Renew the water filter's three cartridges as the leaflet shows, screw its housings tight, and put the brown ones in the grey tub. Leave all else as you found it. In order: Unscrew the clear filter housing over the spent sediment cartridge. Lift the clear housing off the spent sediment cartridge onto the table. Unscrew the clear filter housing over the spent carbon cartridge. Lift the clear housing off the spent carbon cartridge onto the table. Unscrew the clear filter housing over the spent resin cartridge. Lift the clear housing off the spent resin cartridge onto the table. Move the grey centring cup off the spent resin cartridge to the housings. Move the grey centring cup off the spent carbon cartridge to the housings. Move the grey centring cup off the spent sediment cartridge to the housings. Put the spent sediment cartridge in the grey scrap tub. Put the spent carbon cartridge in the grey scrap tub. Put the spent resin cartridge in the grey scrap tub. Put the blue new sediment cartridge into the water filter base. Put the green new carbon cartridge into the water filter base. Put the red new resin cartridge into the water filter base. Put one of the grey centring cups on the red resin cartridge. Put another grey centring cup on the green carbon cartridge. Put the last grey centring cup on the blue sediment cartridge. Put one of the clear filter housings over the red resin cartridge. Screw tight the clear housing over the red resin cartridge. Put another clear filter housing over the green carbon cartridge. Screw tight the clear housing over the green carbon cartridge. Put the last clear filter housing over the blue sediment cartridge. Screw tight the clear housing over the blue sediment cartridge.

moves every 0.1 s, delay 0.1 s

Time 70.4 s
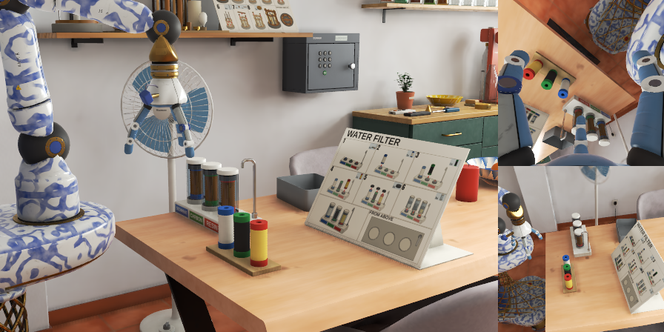C512 R460554585500600500432500574142t500418647i571541647m429541647e380473585

hold
R500497500
R500490500e500491500
R500482500e500482500
R500477500e500478500
R500475500e499479499
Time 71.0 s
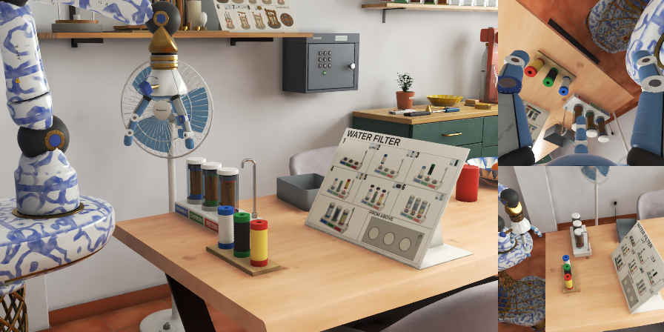C512 R460547585500600500432500574142t500418647i571541647m429541647e380467585

R500477500e500479500
R500481500e501479501
R500487500e502480501
hold
hold
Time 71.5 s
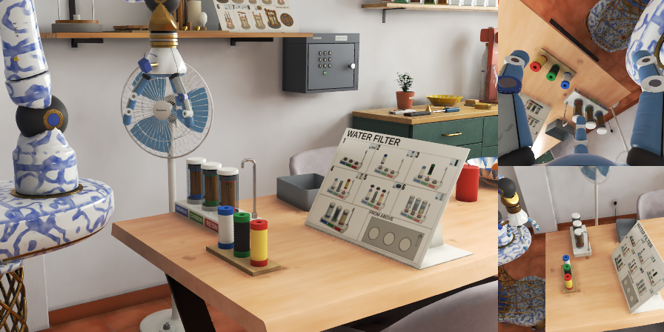C512 R460539585500600500432500574142t500418647i571541647m429541647e380457585

hold
hold
hold
R501504516500517500500t500504500i497498500m503498500
R502508532500535500500t500509500i492495500m508495500
R502511542500545500500t500512500i490494500m510494500
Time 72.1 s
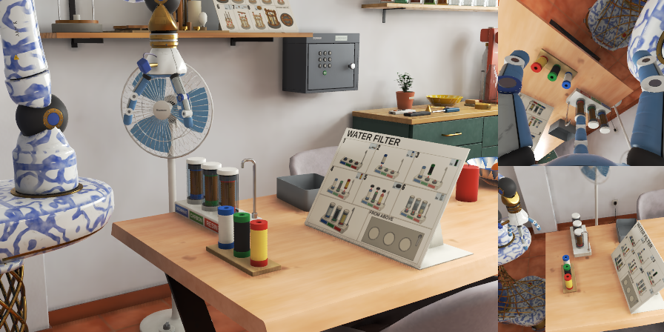C512 R460540590500600500447500585142t500420647i569540647m431540647e382457588

R502512546500551500500t500510500i491495500m509495500
R502513549500554500500t500507500i491495500m509495500
R502513549501554500500t500506500i491495500m509495500
R502513549501554499500t500505500i491495500m509495500
R502512549501554499500t500506500i491495500m509495500
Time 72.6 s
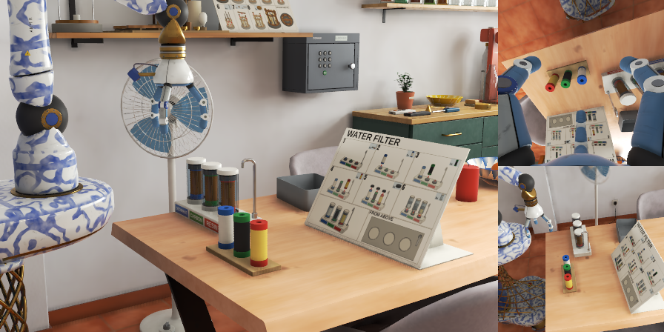C512 R461547615500600499542501591111t500435647i554531647m446531647e389456597

R503512550501554499500t500507500i491495500m509495500
R503513550501554499500t500508500i490495500m509494500
R502513549502554499500t500508500i490494500m510494500
R502513549502554499500t500508500i496498500m504498500
R502513549501554500500t500508500i496497500m504498500
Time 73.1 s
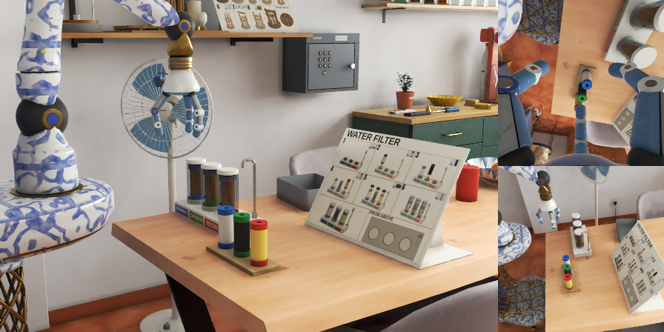C512 R462554642500600499600500510083t500446647i541524647m459523647e399457610

R503513550501554499500t500508500m503499500
R503513550501554499500t500504500
R502512549501554499500t500505500
R502512549501554499500t500503499i495497499m504497499
R502513550501554499500t500508499i489494498m511493498e506515539
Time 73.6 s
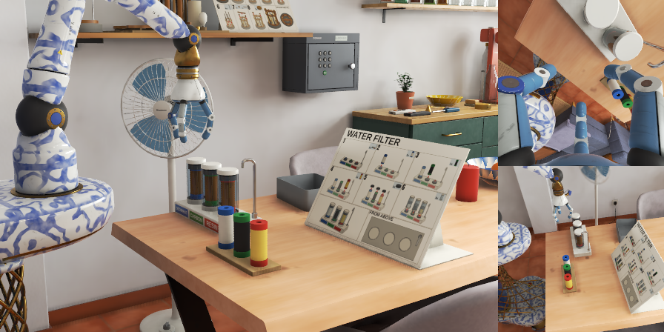C512 R464562670499600499559499419072t500455647i538522647m462522647e408462627

R503513549501554499500t500501500i500500499m500500499
R502513550501554499500i503502500m497502500
R503513549501553499500
R503513547501551499500
R502513537501543499500
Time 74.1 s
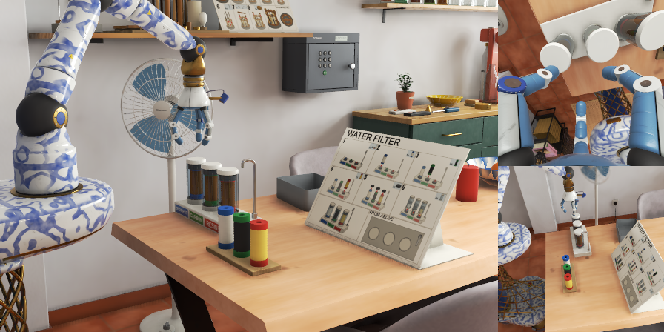C512 R465569696499600499462499408069t500457647i537521646m464521646e410474650

R501513527500533499500e491522530
R501508515501519499500e487516523
R500502507501507499500
hold
hold
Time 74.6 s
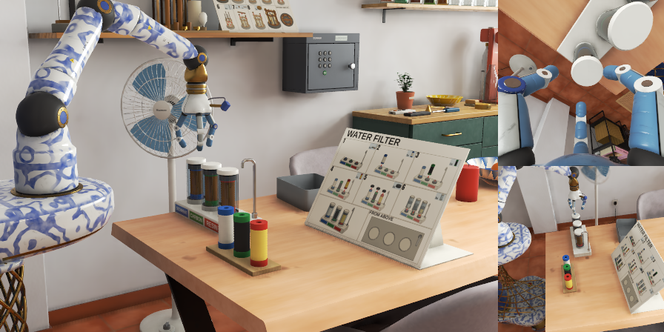C512 R465574707500600500427500432070t500457647i537521646m463522646e407481659

R498508495e495500502
R496517490e492502505
R498521492e493507508
R500521497e495510511
R500517500e497509509
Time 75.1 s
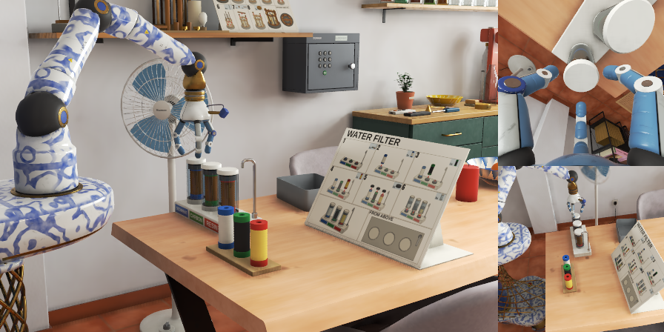C512 R464581704500600500427500432070t500457647i537521646m463522646e404484663

R500512500
R500507499
hold
hold
hold
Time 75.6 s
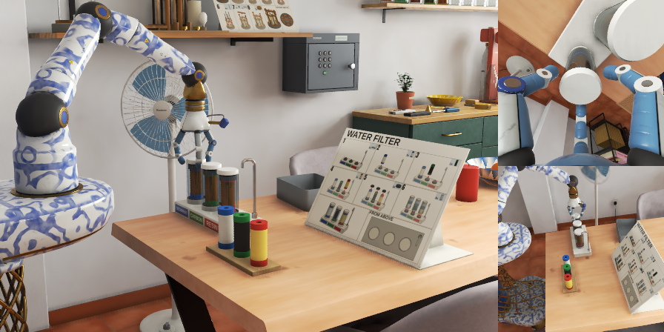C512 R464586704500600500427500432070t500457647i537521646m463522646e404485664

Rt500506500i495497501m504497501
R500499500500499499500t500511500i491495501m509494501
Rt500509498i490494498m510494498
R500499500500499500500t500502500i499499500m501499500
Rt500505499i495497499m505497499
Rt500515496i483490494m517490494
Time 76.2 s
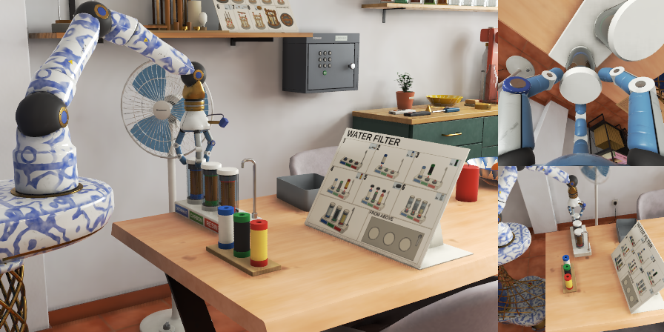C512 R464586704500600500428500430057t500464647i531518647m468518647e404485664

Rt500526490i469482485m531482485
R500500500500495500500t500531487i464479479m537479479
R500499499500475500500t500528488i467481482m533481482
R500499500500453500500t500525490i471481484m532483484
R500499500500444500500t500524491i475480487m532487486
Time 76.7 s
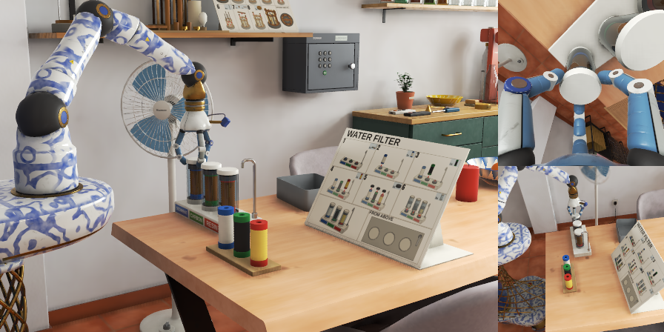C512 R465586704500600500458500409052t500466646i527519646m468515646e406484662

R500499500500442500500t500523492i477480488m531488487
R500499500500442500500t500522492i477482488m529487487
R500499499500442500500t500521492i476483488m527486488
R501500499500442500500t500521493m526486489
R501500500500443501500i476484489
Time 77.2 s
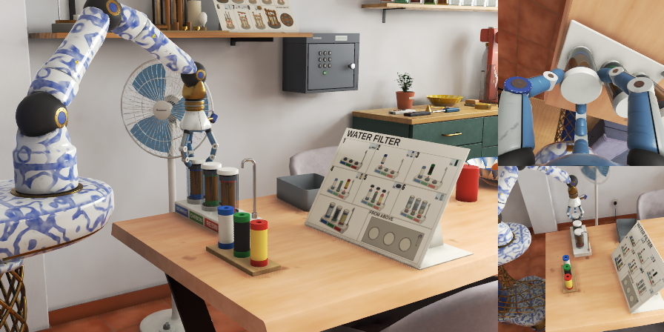C512 R464586704500600500563500422052t500466646i529517646m470517646e413481656

R501500500500443501500
R501500500500443500500
R500500500500443500500
R500500500499442500500t500521493i476485489m525487490
R501500500499442500500
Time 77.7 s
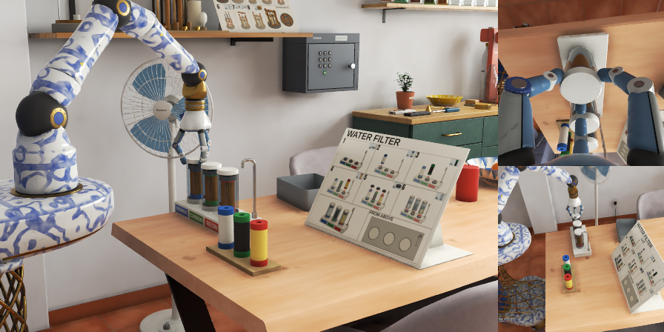C512 R464585704500600500598500520052t500465646i530516646m471517646e420479651

R501500499500443500500t500520493i477485489m524487490
R501500499500443501500
R501500500499442500500
R500500500499443500500m523487490
R500500499500443500500
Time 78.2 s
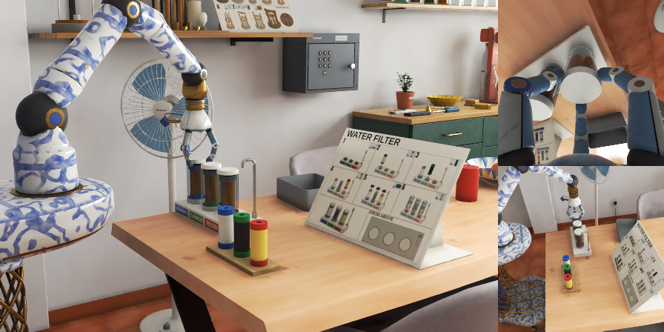C512 R464585704500600500526500597052t500465646i530516646m471517646e426480646

R501500499500443500500
R500500499499443500500
R500500500499443500500t500520493i475486489m523485490
R501500499500442500500
R501500499500442500500
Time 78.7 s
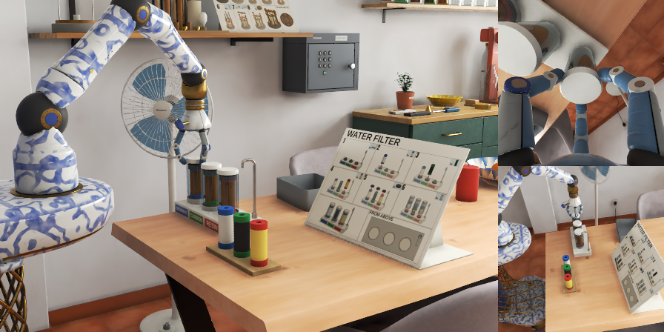C512 R464585704500600500425500567052t500466646i530517646m471517646e433481641

R501501499499443500500
R501501499499443500500
R501500499500443500500
R501501499500443500500
R501501499500443500500i477484490m523485490
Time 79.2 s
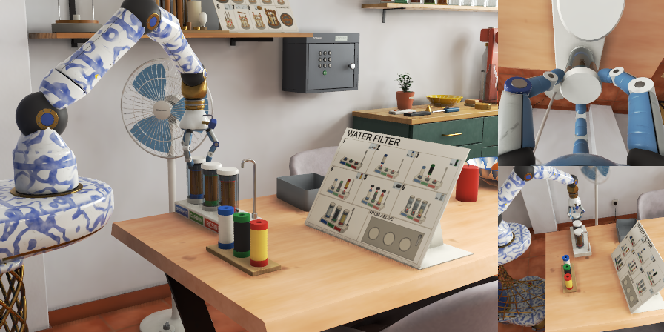C512 R464585704500600500407500464052t500466646i529518646m470517647e440484636

R501501500500442500500
R501501500499446500500
R501501499500468500500
R500501499500489500500
Ri479484490m525487489
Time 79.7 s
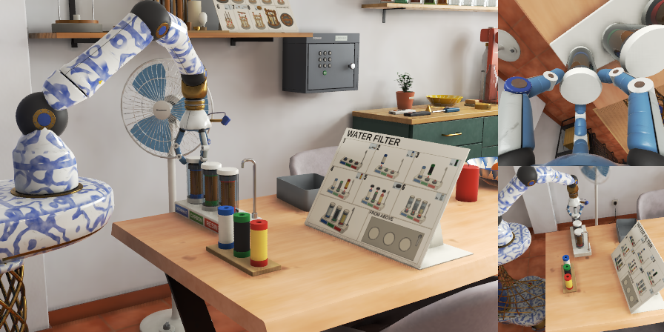C512 R464585704500600500456500410052t500466646i529517646m469516647e445487633

hold
Rt500515495i484487493m519490493
R501501500t500505499i494496499m506496499
R501501500500501500500t500499500i500501500m499500500
R501501500500502500500t500499500i501501500m499500500
R500501500t500498500i501501500m499500500
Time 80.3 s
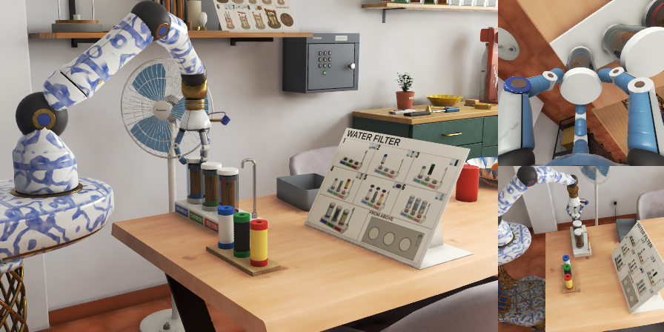C512 R464585704500600500455500410056t500464646i530518647m468518647e445487633

R500501500500503500500t500498500i502501500m499500500
R500500500500508500500t500494500i505503500m496502500
R499500500500527500500i506503500m495503500
R499500500500547499500i505502500
R499500500500556499500m498502500
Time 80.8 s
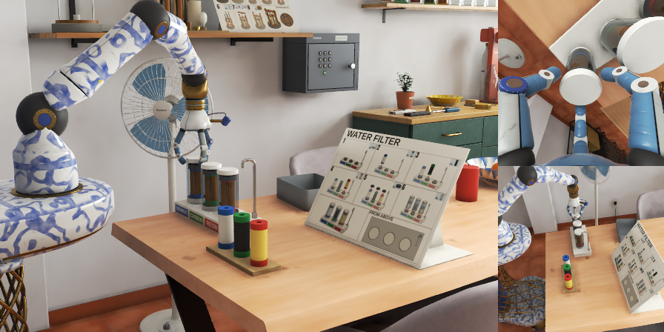C512 R464585704500600500430500428066t500459646i535521646m464520647e442485635

R500499500500557500500t500499500m500501500
R501499500500557500500
R500500500500557500500
R500500500500557500500
R500499500500557500500
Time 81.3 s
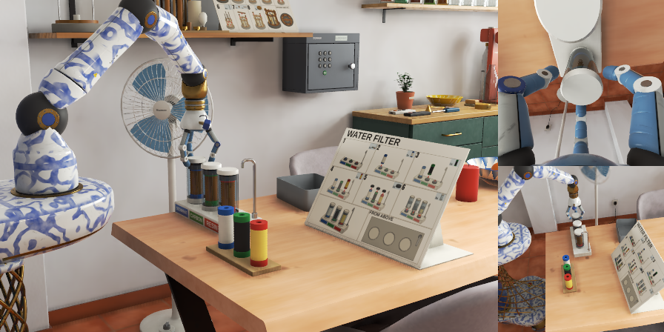C512 R464585704500600500404500529069t500458646i536521646m463522647e435481640

R500500500500557500500
R500500500500557499500
R500499500500557499500
R500499500500557500500
R500500500500557500500
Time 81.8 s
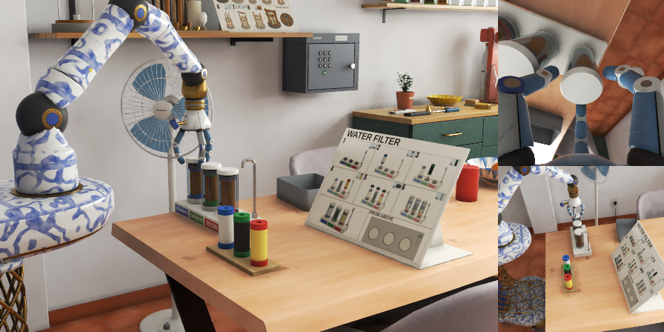C512 R464585704500600500483500598069t500458646i536521646m463522647e428480645

R500500500500556500500
R500500500501556500500
R500499500501557500500
R500499499500557500500
R500500499500557500500
